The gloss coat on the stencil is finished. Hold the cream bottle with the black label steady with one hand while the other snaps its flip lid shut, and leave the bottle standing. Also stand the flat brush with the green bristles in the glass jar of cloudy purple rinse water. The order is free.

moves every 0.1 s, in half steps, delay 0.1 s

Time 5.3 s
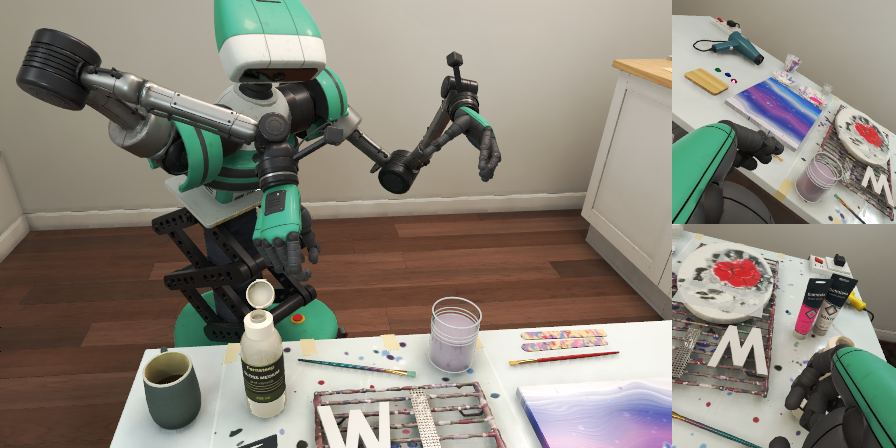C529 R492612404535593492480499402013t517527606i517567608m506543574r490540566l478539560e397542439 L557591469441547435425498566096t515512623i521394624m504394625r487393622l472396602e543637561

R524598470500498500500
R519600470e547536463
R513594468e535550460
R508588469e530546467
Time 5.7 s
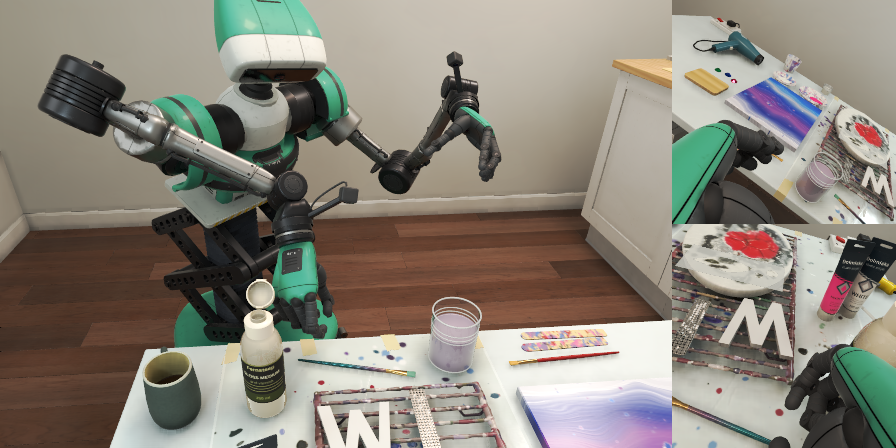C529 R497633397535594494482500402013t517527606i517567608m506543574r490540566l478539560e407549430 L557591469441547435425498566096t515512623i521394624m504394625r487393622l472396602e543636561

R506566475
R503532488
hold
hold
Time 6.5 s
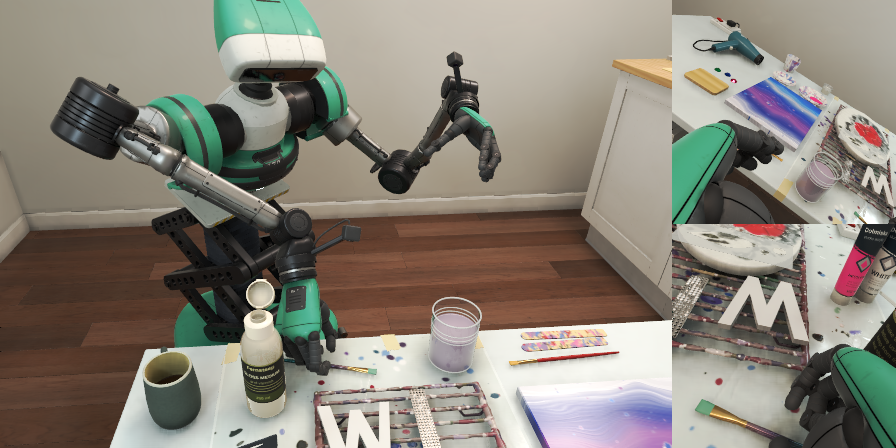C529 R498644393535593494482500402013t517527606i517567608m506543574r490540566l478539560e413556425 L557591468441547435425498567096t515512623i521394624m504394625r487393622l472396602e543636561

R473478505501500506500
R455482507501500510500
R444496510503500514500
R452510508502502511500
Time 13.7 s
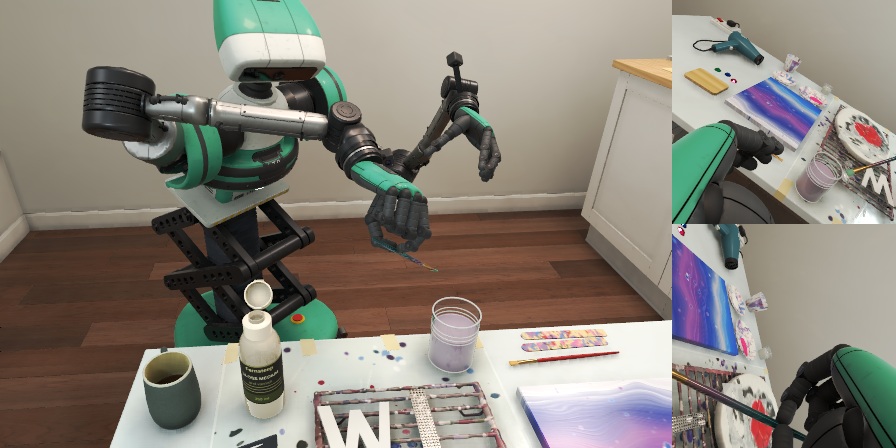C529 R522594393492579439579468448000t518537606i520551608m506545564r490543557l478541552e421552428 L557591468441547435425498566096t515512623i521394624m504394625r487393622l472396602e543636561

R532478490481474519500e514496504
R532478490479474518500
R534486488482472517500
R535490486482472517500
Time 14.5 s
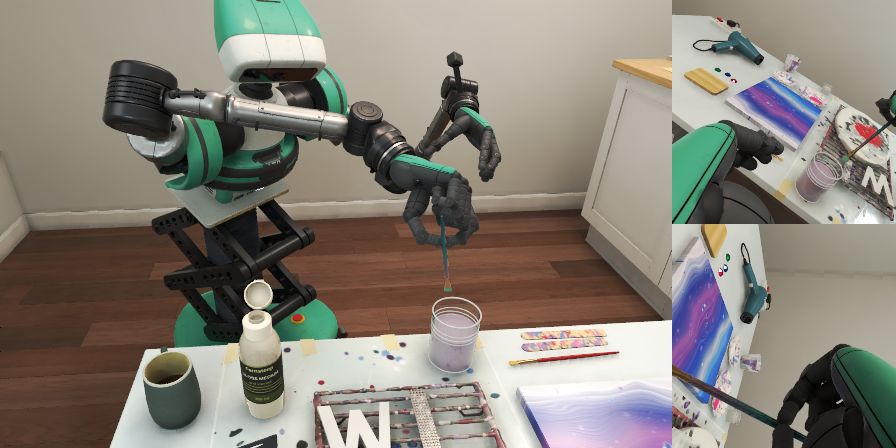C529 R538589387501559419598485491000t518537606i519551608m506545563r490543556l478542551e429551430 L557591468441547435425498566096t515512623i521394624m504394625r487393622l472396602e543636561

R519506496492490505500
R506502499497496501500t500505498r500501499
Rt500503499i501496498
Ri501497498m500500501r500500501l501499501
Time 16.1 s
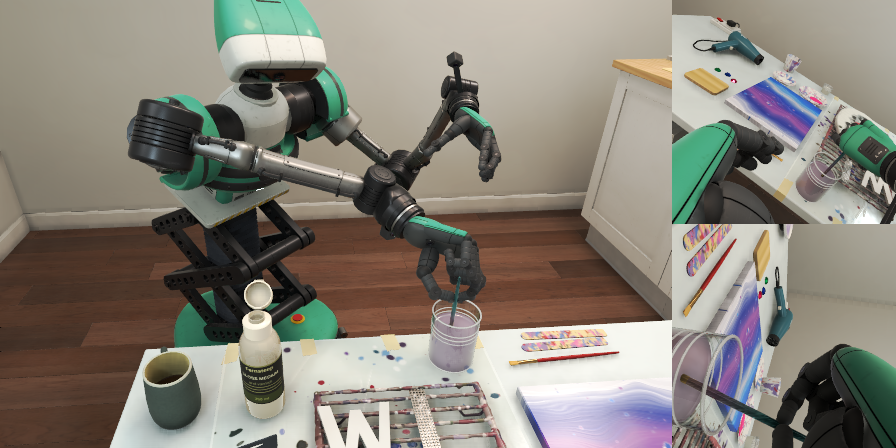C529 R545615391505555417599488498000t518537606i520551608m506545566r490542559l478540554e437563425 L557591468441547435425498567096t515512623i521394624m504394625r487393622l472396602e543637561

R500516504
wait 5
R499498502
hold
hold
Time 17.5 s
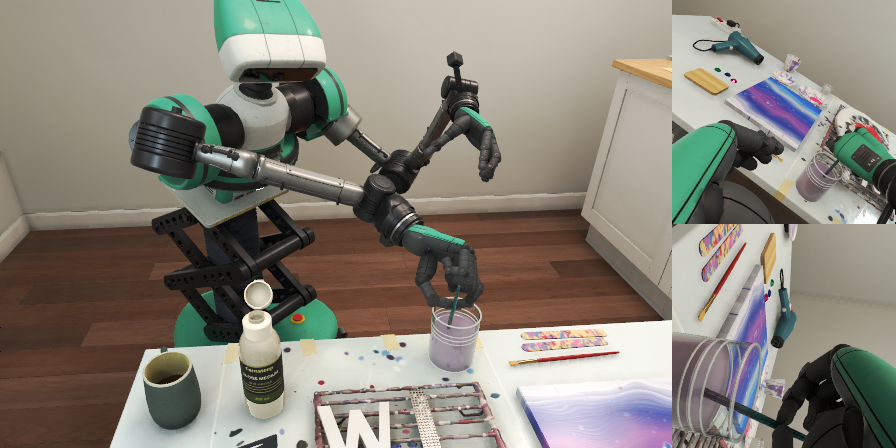C529 R545618392505555417599488498000t518536606i520552608m506545566r490542559l478540554e438566425 L557591468441547435425498567096t515512623i521394624m504394625r487393622l472396602e543636561

Rt500497500i500503500
Rt500493501i499510500m500499504r500500502l500500502
R499498502t499491501i498512500m500499505r500500503
R494476506503502499500t500495501i499506500m500500506r500501503 L499500490499500497500
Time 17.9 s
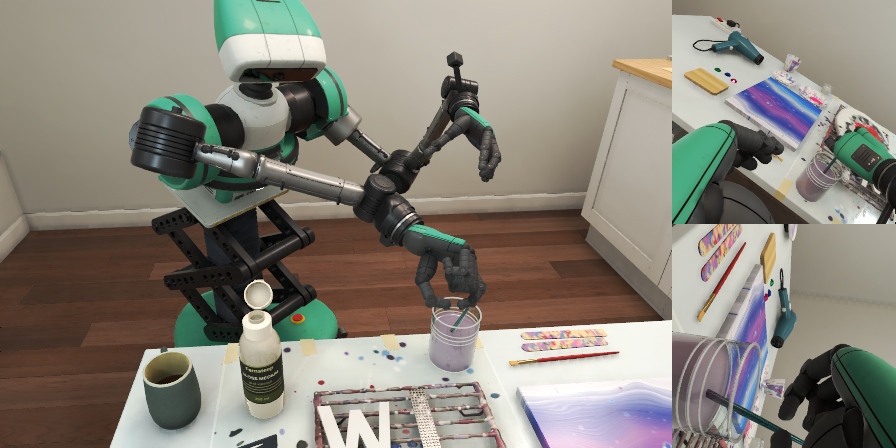C529 R545618392505555417599488498005t517531607i519559608m506544568r490542560l478540555e438565425 L557591468441547435425498567096t515512623i521394624m504394625r487393622l472396602e543636561

R487442513504502498500t500493501i499507500m500500504r500500502l500500502 L497500475500502496500
R478414517508504495500t499490500i498510500m500500503r500500502e465468504 L490500460499504490500
R469404516513508491500t498486504i498515500l500500502e457468504 L481500452498506485500
R459402509517510487500t497485511i498517509r500500502e448470503 L470500450497508482500
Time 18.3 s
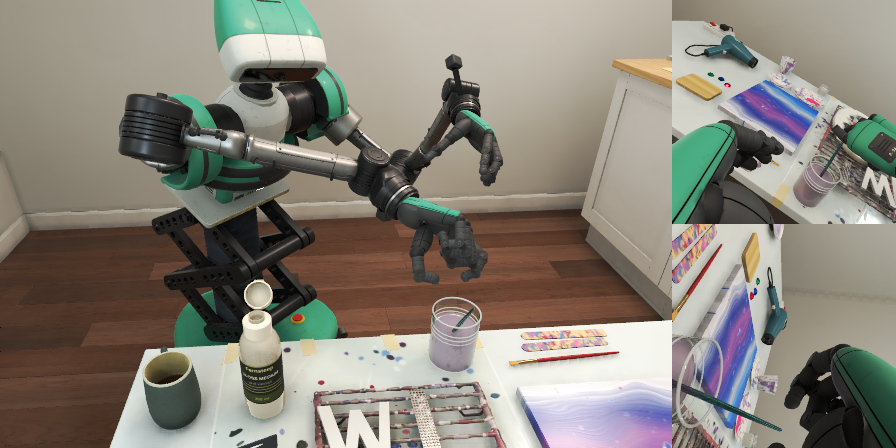C529 R540603395505560420599485494025t516518608i517573608m506544574r490542563l478540557e431559426 L555591461442551436427504569096t515512623i521394624m504394625r487393622l472396602e544635557

R451402507521512485500t498485515i498517517r500499501e441474503 L463498453498508480500
R443410500525514483500t501482512i499517514r500499501l501500501e440482502 L457496459499508478500
R439424495528514482500t503483506i500514507r500499501e439492499 L455498462499508478500
R439434492528514482500t502486501i501510501e440502498 L453496466497508479500
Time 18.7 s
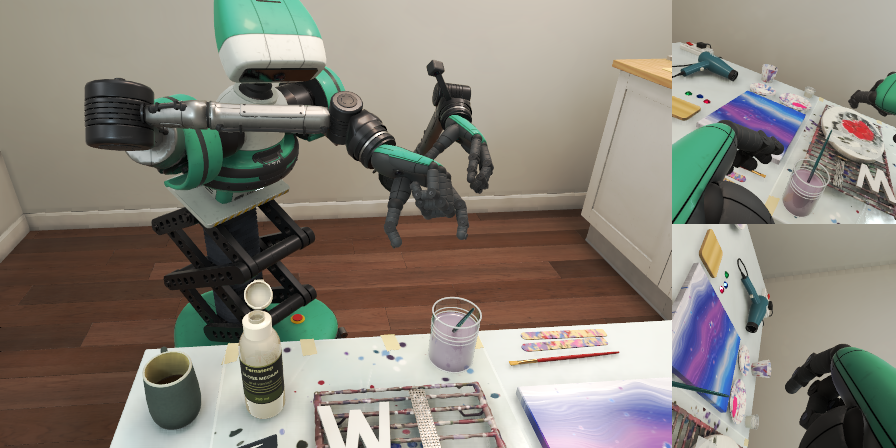C529 R530586396506570429596476484054t515499624i515594625m506544574r490541565l478540558e421556426 L548591453446558439433513573096t515512623i521394624m504394625r487393622l472396602e543633553

R438448489528516482500t499492499i500509499r500499501l500499501 L452496467497508479500
R440460486528516482500t498496499 L451498469499508478500
R441464484526516481500i500504499 L450496471499508478500
R440472483528516482500 L449498472498508480500
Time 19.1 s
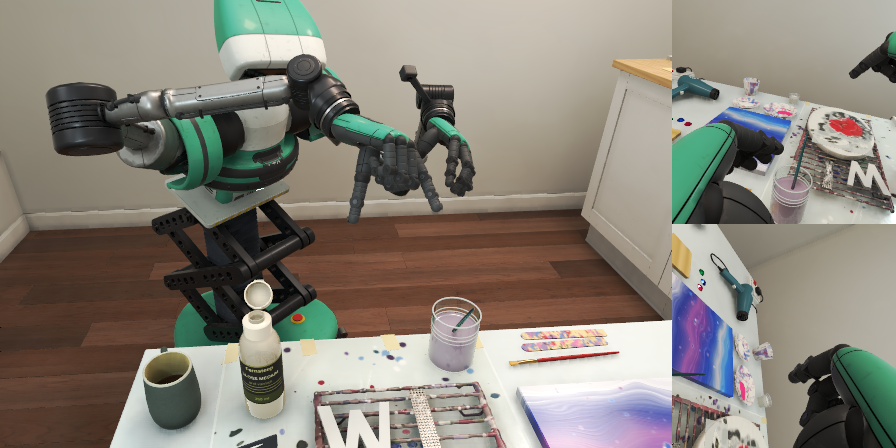C529 R518576394509583444589468468071t515488623i515605624m506544574r490540566l478539559e409557425 L538591445452566442440524577096t515512623i521394624m504394625r487393622l472396602e543631548

R439478480528516482500 L448498474497510479500
R440484479529514480500 L449498475497510479500e502484485
R440490479529514480500 L448498474499508478500e511474490
R440494479528516482500 L447498476499508478500e510472488
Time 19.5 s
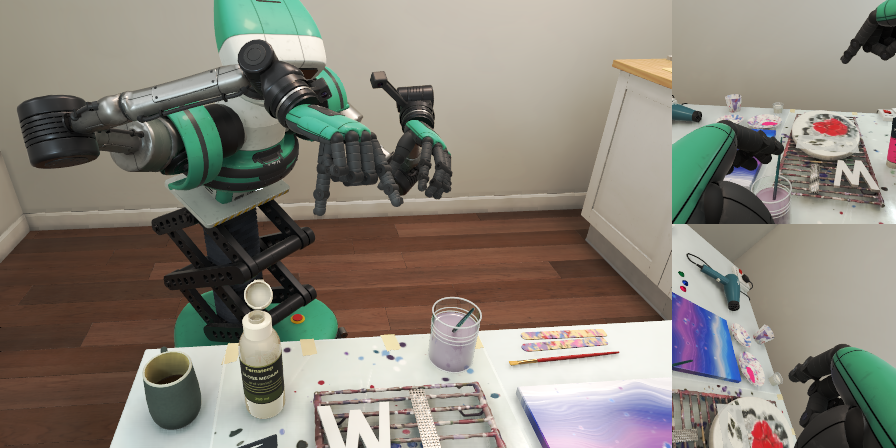C529 R505572390516591461580465452071t515488623i515605624m506544574r490540566l478539559e398561425 L528591440459572444450534580096t515512623i521394624m504394625r487393622l472396602e542629544

R441500477526516481500 L446498477498510480500e502480482
R443506478526514481500 L446500477498510480500e501480479
R443508478528514482500 L447500476497508479500e508470484
R441514477528516482500 L447500476497508479500e511462486
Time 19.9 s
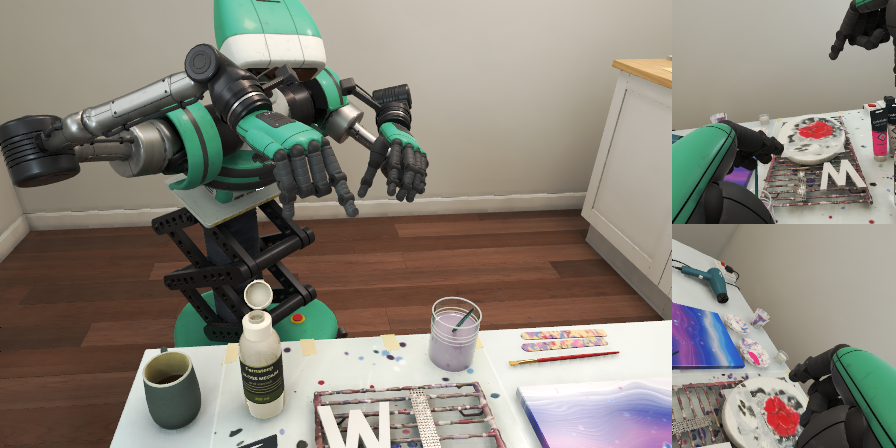C529 R493573386526594478569466436071t515488623i515605624m506544574r490540566l478539559e388569426 L516591434467578446462541583096t515512623i521394624m504394625r487393622l472396602e543624540

R442518475528516482500 L446500477499508478500e512456484
R442524475528514482500 L443502478499510478500e511450483
R442528475528514482500 L444502476498510480500e509452482
R444536476528516482500 L446502477498508480500e497464475
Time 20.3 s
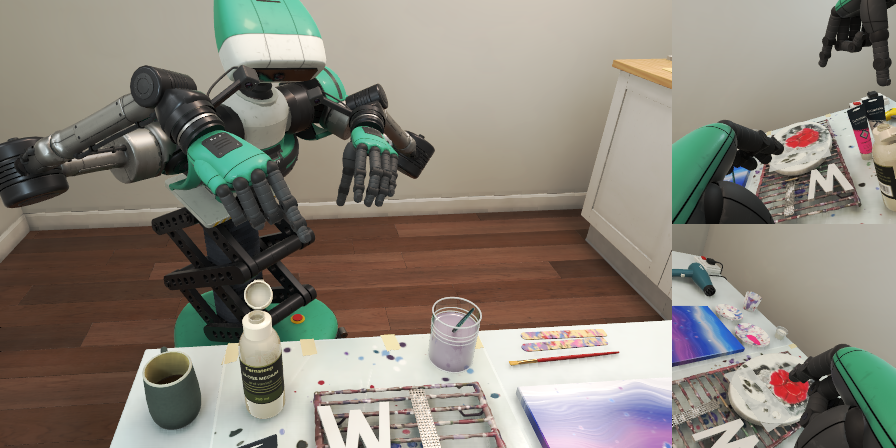C529 R481577381537593494557472423071t515488623i515605624m506544574r490540566l478539559e379578428 L505592429477582447475547584096t515512623i521394624m504394625r487393622l472396602e546614537

R444542476528516482500 L446506477498508480500e485478467
R445550475527514479500 L444506476497510479500e479482466
R445558475526514481500 L442506475497510479500
R447568479528514482500 L441508474499508478500
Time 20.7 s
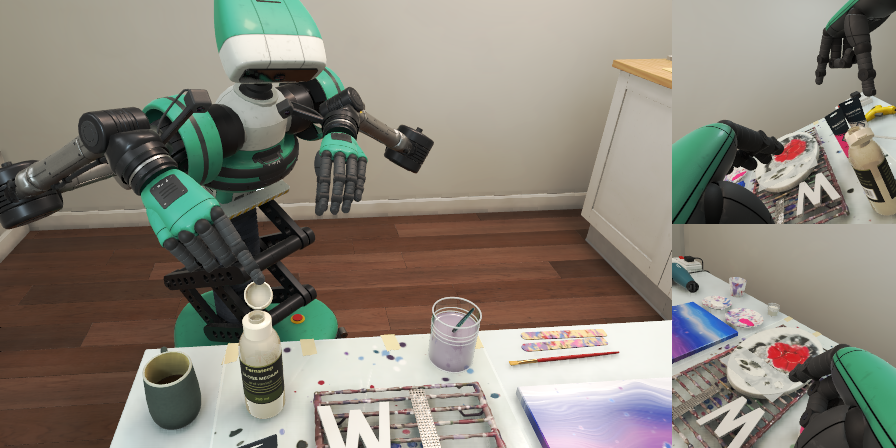C529 R470587376550586507544482412071t515488623i515605624m506544574r490540566l478539559e371590431 L494594424486584448488551585096t515512623i521394624m504394625r487393622l472396602e544608530

R449580480528514482500 L442512473499508478500
R455594481524514484500 L444516472498508480500
R465602485520512487500e472544537 L447520471497508482500e475482472
R475598491516510489500e477532533 L457522475497506486500e484470480
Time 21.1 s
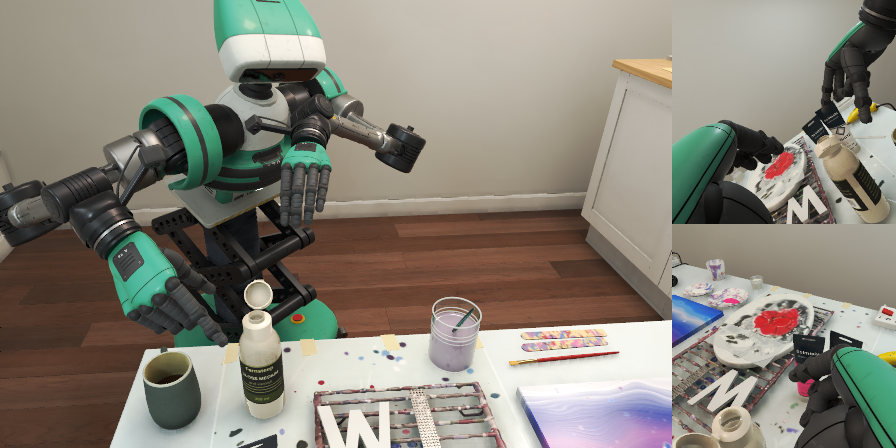C529 R461604372562577517533495406071t515488623i515605624m506544574r490540566l478539559e365602438 L482597418496585448501552585096t515512623i521394624m504394625r487393622l472396602e538605522

R483588497511506493500 L470520481499504490500e493464489
R493560500505504496500 L484512488e497474493
R497526501 L494504494e499488497
R502504501500500500500
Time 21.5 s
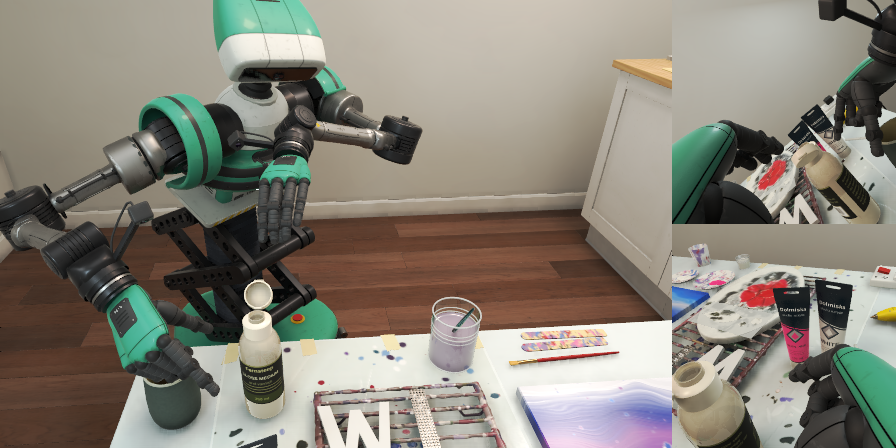C529 R458620372566572520529500404071t515488623i515605624m506544574r490540566l478539559e361608444 L476600414500585447507552585096t515512623i521394624m504394625r487393622l472396602e535598519

hold
hold
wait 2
Ri501500500m500500506r500499502
Ri503501500m499505524r500498515l501497507
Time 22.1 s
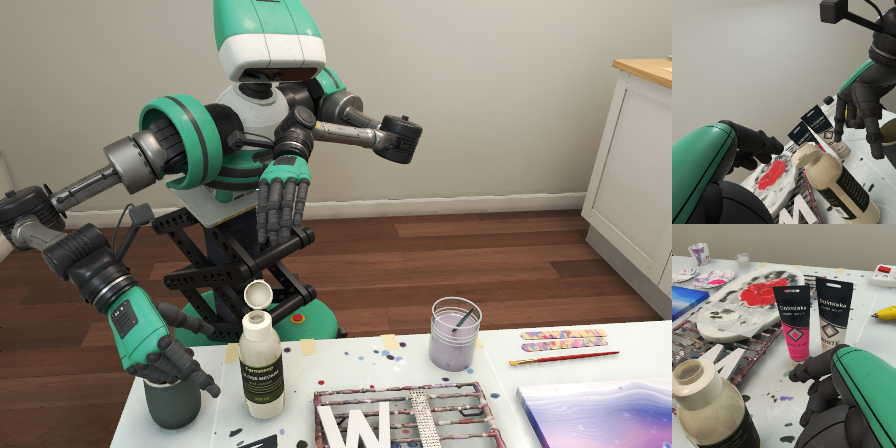C529 R458620372566572520529500404071t515488623i515605624m506544574r490540566l478539559e361608444 L476600414500585447506553585096t515512623i521394624m504394625r487393622l472396602e535598519

Ri505501500m498530544r498510540l501501528
Ri505502500m496553543r497545553l497527546
Rm497553525r496560539l493557538
Ri501500500m501531507r499553515l493558516
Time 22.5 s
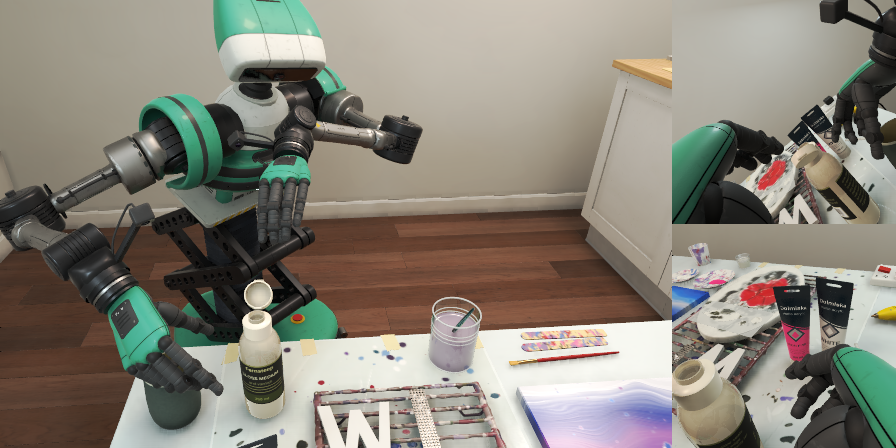C529 R458620372566572520529500404095t515488623i521606624m503590625r487577622l476563607e361608444 L476600414500585447506552585096t515512623i521394624m504394625r487393622l472396602e535598519

Rm501516500r501525501l496540495
Rr501513498l500514495
Rl500507496
Rt500505501i500499500m501500499r500503499l500499500
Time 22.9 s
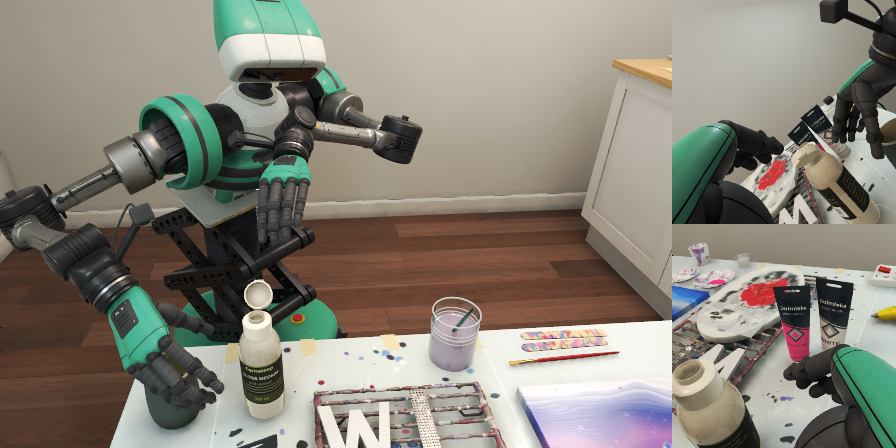C529 R458620372566572520529500404096t515488623i521604625m503606626r488606622l473601604e361608444 L476600414500585447506552585096t515512623i521394624m504394625r487393622l472396602e535598519

R512502503t500509502i500495501m501495500r500496499l500497501
R529506507i500496500m500495500l500499501
R540508508t500506500i500500499m500494500r500496500l500500501
R543508511t500504500m500495500r500495500l500496502
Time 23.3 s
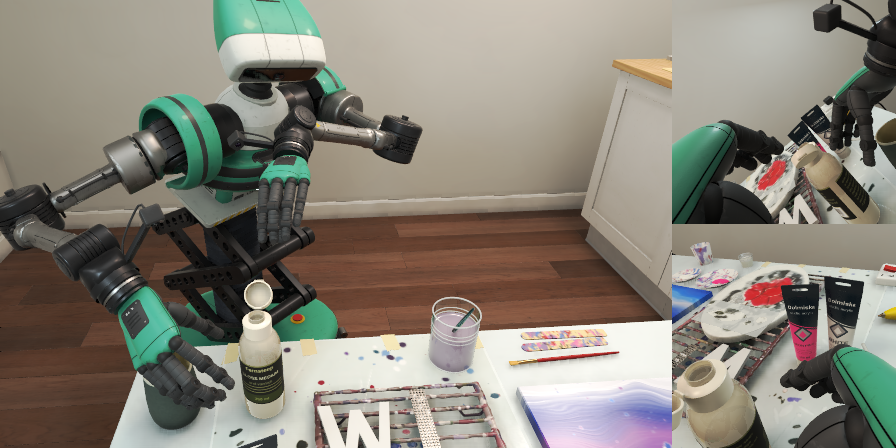C529 R462621372566572520530500404087t515496625i521595627m504601625r488602621l472600604e362607443 L476600414500585447506552585096t515512623i521394624m504394625r487393622l472396602e535598519

R545508512m500495500r500494500l500498501
R545506512t500504500i500508498m500495500
R544506513501500498500t500504500i500509498m500495500r500495500l500500501
R539506513t500504500m500495500r500494500
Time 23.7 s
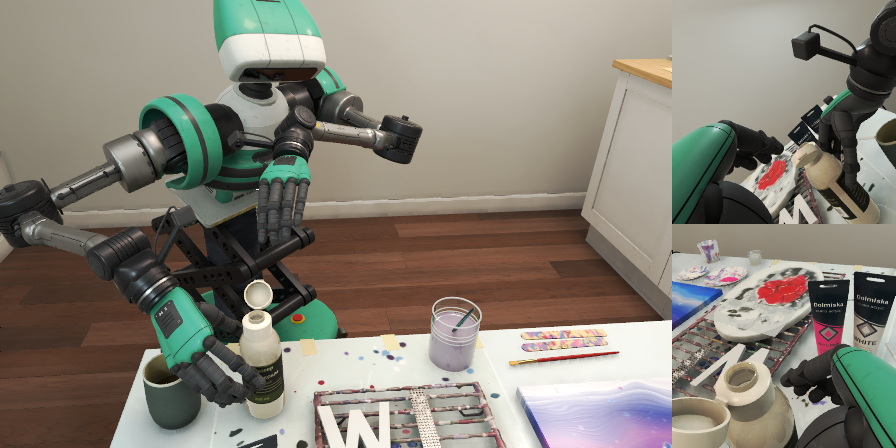C529 R472623375566572520529500404081t515501625i521599626m504595625r488596621l472598606e364603439 L476600414500585447506552585096t515512623i521394624m504394625r487393622l472396602e535598519

R526504507t500504500m500495500l500498501
R511500502t500504500m500495500r500495500l500495502
R502498501t500504500m500495500r500495500
Rt500503500m500495500r500495500l500496501
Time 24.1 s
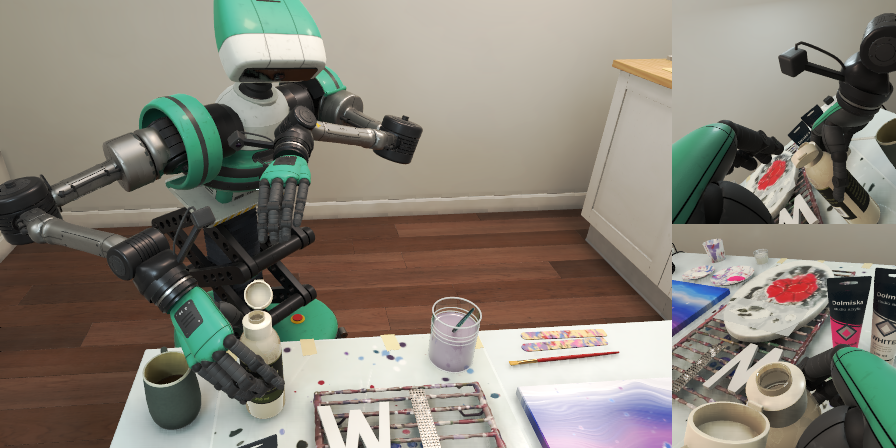C529 R476624376566572521529501404075t515506625i521602626m504589625r488589621l472594608e366600436 L476600414500585447506552585096t515512623i521394624m504394625r487393622l472396602e535598519

Rt500503500m500495500r500495500l500495501
Rt500503500m500495500r500495500l500492501
Rt500503500m500495500r500495500l500492501 Lt502499500i500499499
Rt500503500m500495500r500495500l500494500 Lt527482502i501494497m500494499r500498500
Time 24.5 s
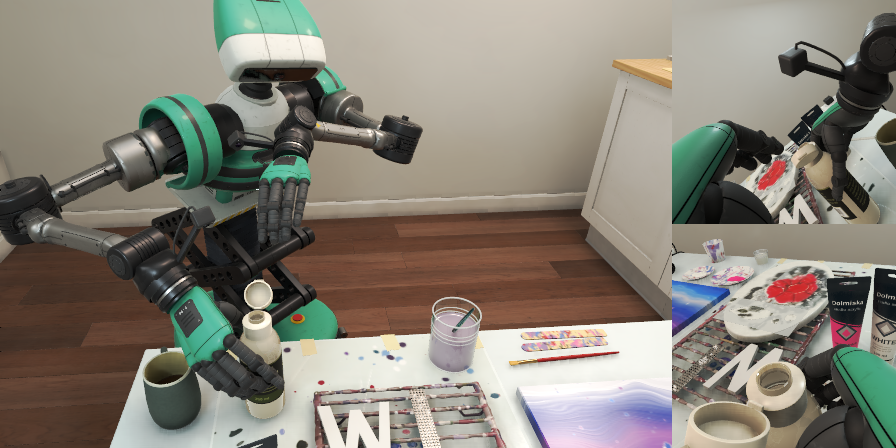C529 R476624376566572521529500404067t515509625i521602625m504582625r488582621l472584609e366600436 L476600414500585447506552585096t516512623i521394624m504394625r487393622l472396602e535598519

Rt500503500m500495500r500495500l500495500 Lt554452492i503477488m500480496r499489496l498497498
Rt500503500m500495500r500495500l500495500 Lt556424473i504470481m500466488r497476488l495493495
Rt500503500m499500500r500495500l500494500 Lt525412455i504473480m500466484r496472483l491486489
Rt500501500i500501500m500500499r500509500l500509500 Lt489428458m500478486l490484486
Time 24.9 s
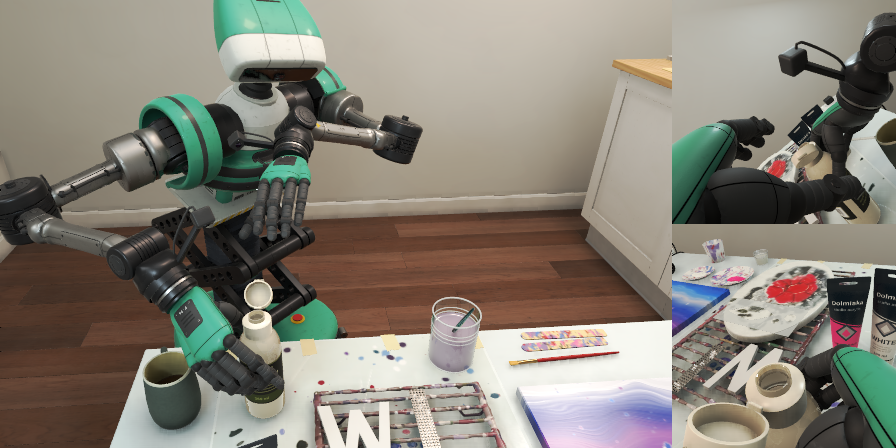C529 R476624376566572521529500404064t515511625i521602625m504578626r488577621l472579609e366600436 L476600414500585447506552585072t576454609i524369610m504366618r486375614l469393601e535598519

Rt500504499i500499500m500499499 Lt478458474m501490491r498488490l493489489
Rt500503500m500498500r500508500 Lt490485489i501498497m501496495r499494494
Rt500504499r500501500l501501500 Lt494499502i501503503m500516511r500501501l499500499
Rt500504500i500499500m500496500l500498500 Lt493509512i502512510m500569519r502537519l501515510
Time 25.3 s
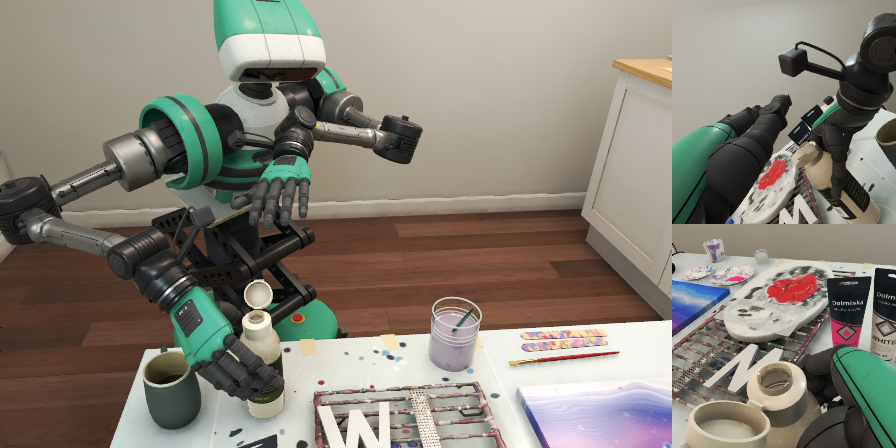C529 R476624376566572521529500404063t515512624i521601625m504579625r488586622l472588609e366600436 L476600414500585447506552585027t561399575i527360601m505354609r483359601l461382591e535598519

Rl500498500 Lt485516517i503520516m501604487r505588507l509556512
Rt499503500 Lt478518514i502524516m501585449r507597463l516579482
Rt499504500 Lt481514508i501517510m501540441r505563441l514562456
Lt487506502i500511505r502518455l510525456
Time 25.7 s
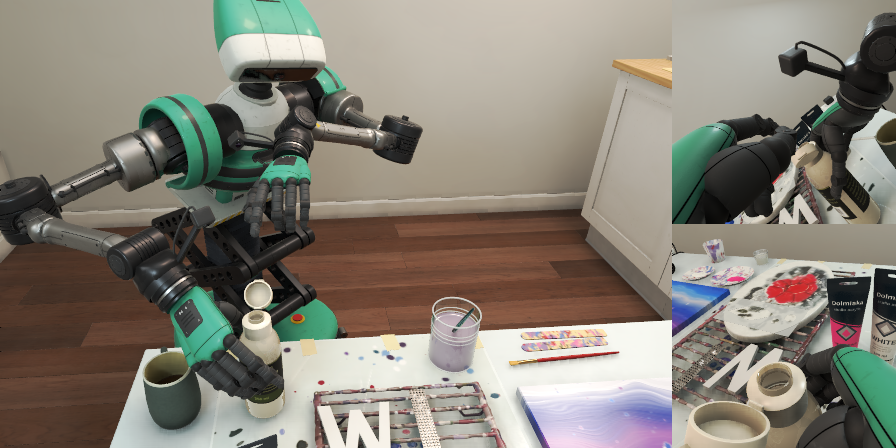C529 R476624376566572521529500404062t515512624i521600626m504579625r488585622l472586609e366600436 L476600414500585447506552585000t538417594i529385619m505460575r490463578l475461579e535598519

L500500500t495503501i500505502
Lt499503501m500500497r500499494l501500494
Rt500506500i500499501r500499500 Lr500499495l500499496
Rt500513499i500495502m500495499r500498500
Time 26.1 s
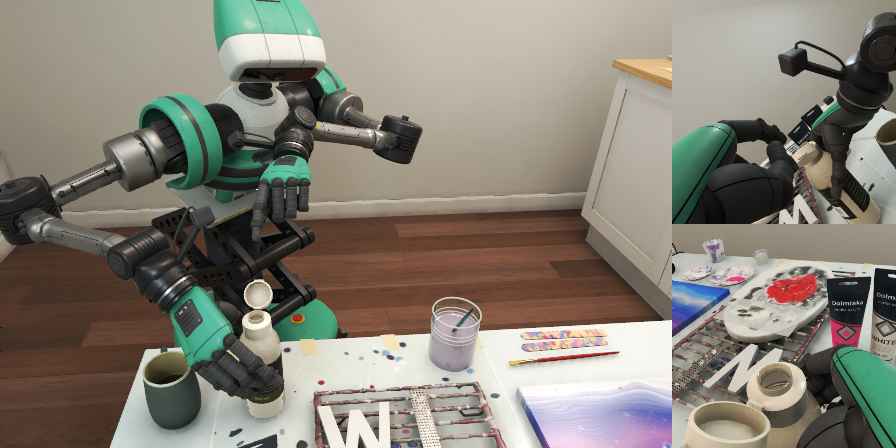C529 R476624376566572521529500404062t515512624i521600626m504579625r488585622l472586609e366600436 L476600414500585447506553585000t533421594i529390621m505460565r490463561l478464558e535598519

Rt500518498i500492502m500493499 Lt500501500m500500499
Rr500498500
Rt500514498m501490498
Ri500498500m501488497r500498500l500499500
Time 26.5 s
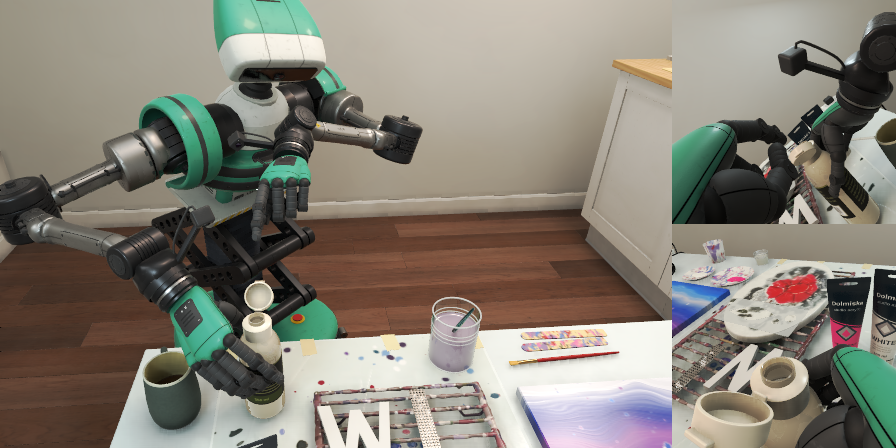C529 R476623376566572521529500404055t516517624i520592628m504581626r488583622l472586609e366600436 L476600414500585447506553585000t533422595i529390621m505460564r490463558l478463555e535598519

Rt499512498m501487497
Rl500499500
hold
Rt498513498r500501500 L500500500
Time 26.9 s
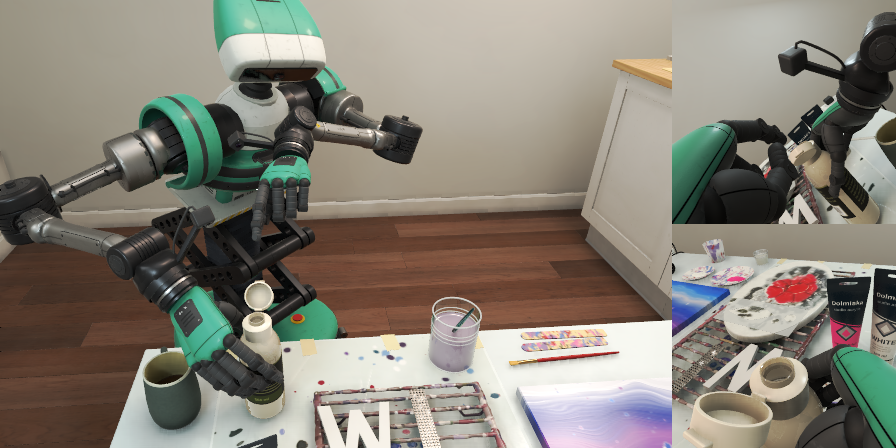C529 R476624376566572521529500404054t516517624i520591628m504581626r488581622l472585609e366600436 L476600414500585447506552585000t533422595i529390621m505460564r490463558l478463555e535598519

L503516495e505496503
L506536487e508492505
R500500500 L509548482498500499500e508492505
L507552481e505492503
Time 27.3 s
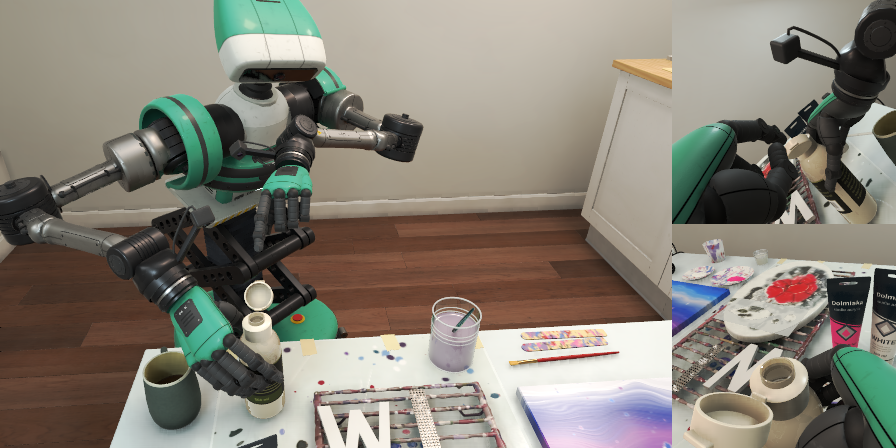C529 R476624376566572521529500404054t516517624i520591628m504581626r488582622l472585609e366600436 L477605412500585447507553585000t533422595i529390621m505460564r490463558l478463555e536597519

L505544473500502500500e496486495
L504532460e487478487
L501512458e480468483
L500492462e479460484
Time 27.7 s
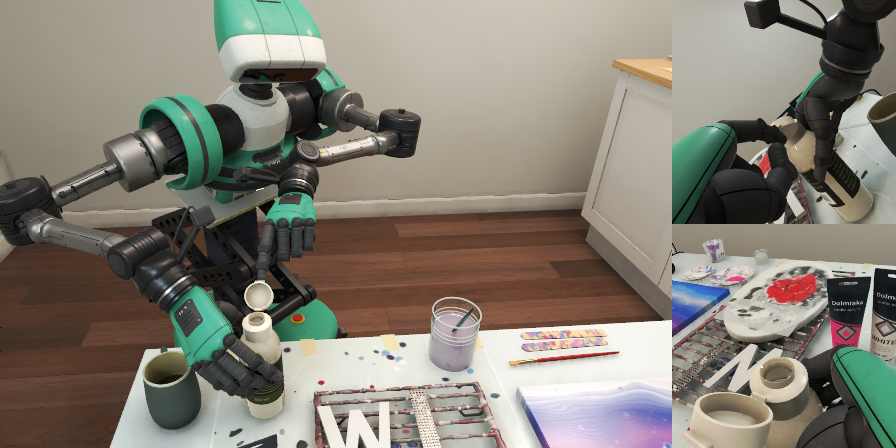C529 R476624376566572521529500404054t516516624i520591628m504581626r488582622l472585609e366600436 L479614405500585447508553585000t533422595i529390621m505460564r490463558l478463555e535594518

L501476468e479462484
L501472472e481474485
L502476471e477484483
L500482467e475490484
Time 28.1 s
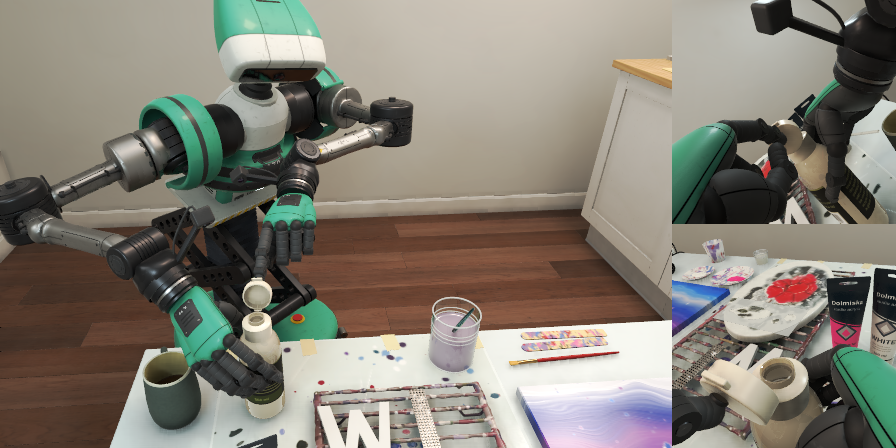C529 R476624376566572521529500404054t516517624i520591628m504581626r488582622l472585609e366600436 L479610398500585447508553585000t533422595i529390621m505460564r490463558l478463555e531587515

L501492465e473494483
L500500467
L501508472
L501512477
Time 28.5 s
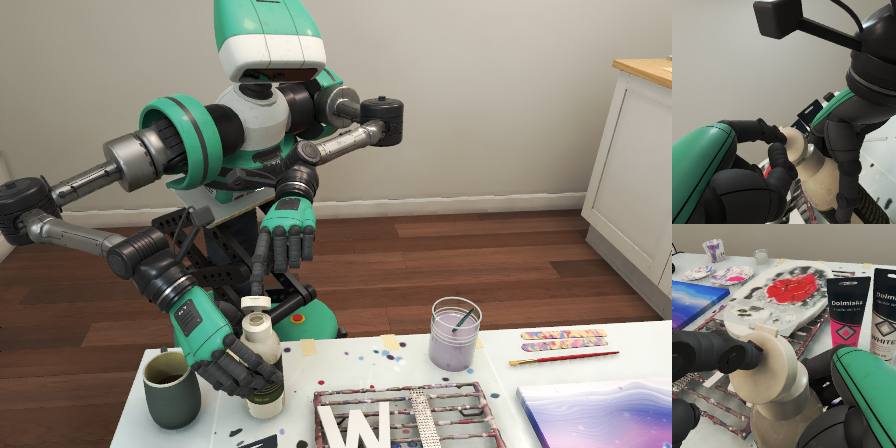C529 R476624376566572521529500404054t516517624i520591628m504581626r488582622l472585609e366600436 L479608391500585447508553585000t533422595i529390621m505460564r490463558l478463555e525585511

L501516487
L500516493
L501516498
L500514500
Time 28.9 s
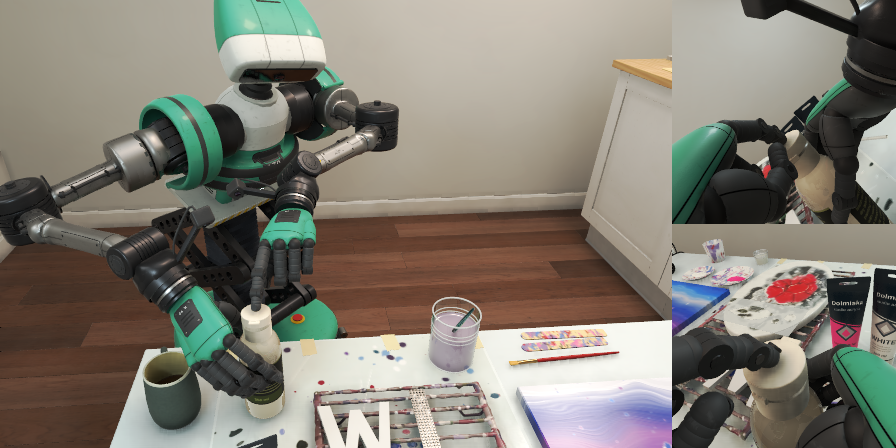C529 R476624376566572521529500404054t516517624i520591628m504581626r488582622l472585609e366600436 L479612388500585447508553585000t533422595i529389621m505460564r490463558l478463555e522588509

hold
L502506501i499503501
Li499504502
Li499505502
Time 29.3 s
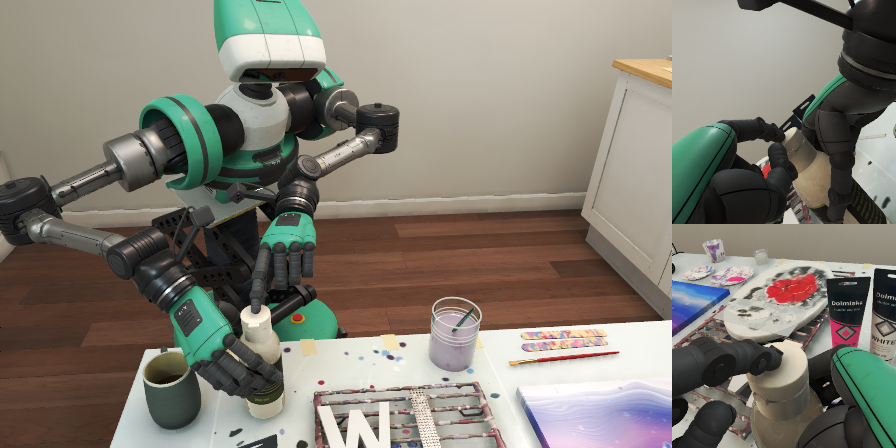C529 R476624376566572521529500404054t516517624i520591628m504581626r488582622l472585609e366600436 L479613388499584446507553584000t533422595i529387620m505460564r490463558l478463555e523588510

hold
L500506500i499506502
L500508500i499507503
L501512498
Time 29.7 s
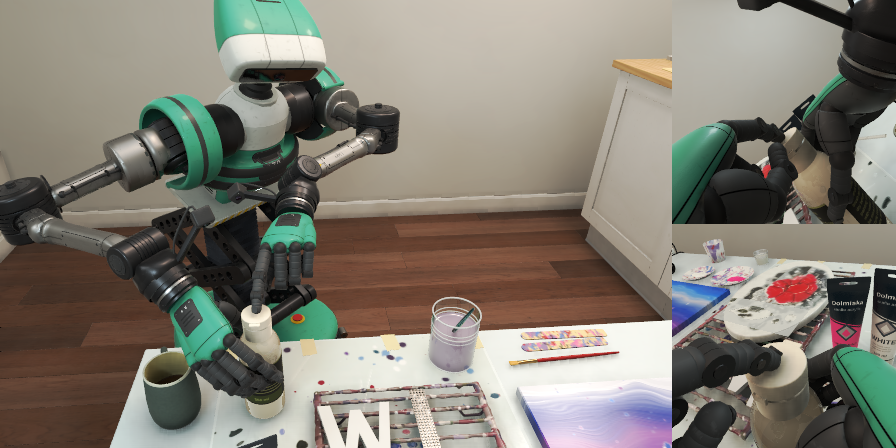C529 R476624376566572521529500404054t516517624i520591628m504581626r488582622l472585609e366600436 L479613389499584446507554584000t533422595i529387620m505460564r490463558l478463555e523589510

L501514498i500508503
L501516498
L501518498i500510504
L501500498500500500500i499511504
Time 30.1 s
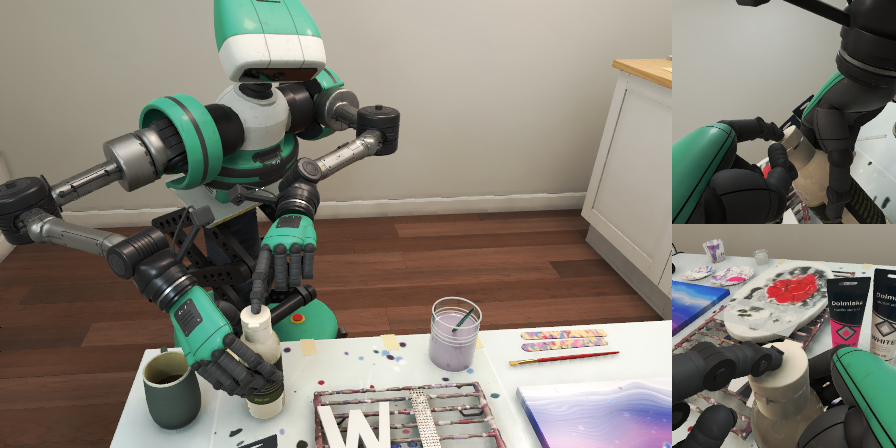C529 R476623376566572521529500404054t515517624i520591628m504581626r488582622l472585609e366600436 L479614388499584445507555583000t533422595i529385619m505460564r490463558l478463555e523590510

L501498498503500499500
Li499512504
Li499511504
hold
